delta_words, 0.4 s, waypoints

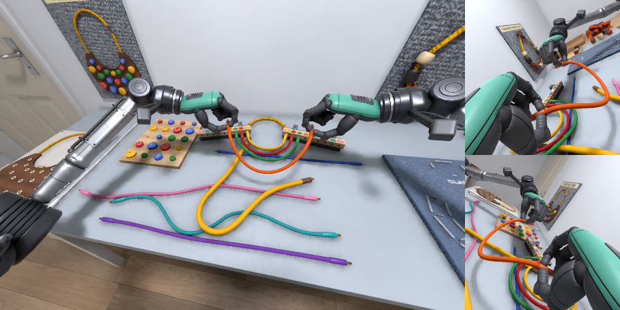R 174 255 334, -55 82 15, -75 -56 36, 0, tips 17 38 105, 19 56 108, 6 45 63, -10 43 56, -22 42 51. L -19 257 370, 57 82 -4, -82 57 -12, 0, tips 16 -38 105, 19 -56 108, 7 -45 63, -10 -43 56, -22 -42 51. Base. Head 10 27. Camera 379, -4 69 72, 100 5 0

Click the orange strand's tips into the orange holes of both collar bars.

R right 1 down 5 away 4t504523484i505477482m500499501r500500500l500500500 L down 5 away 4t505477484i506523482m500500500r500500500l500500500 B500500500 E500500
